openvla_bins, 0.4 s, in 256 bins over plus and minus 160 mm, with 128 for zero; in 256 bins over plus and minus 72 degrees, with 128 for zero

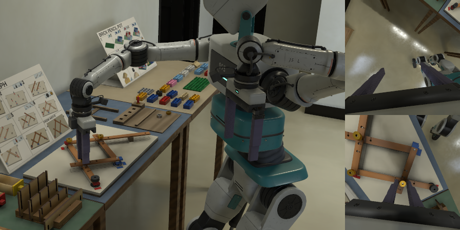R -310 149 1886, -4 92 39, 50 36 -79, 32. L 180 78 1430, -4 92 39, -35 -38 86, 128. Base. Camera 942, 4 -92 -39

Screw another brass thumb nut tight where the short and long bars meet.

128 128 128 129 113 122 0 128 128 128 128 128 128 255 128 128 128
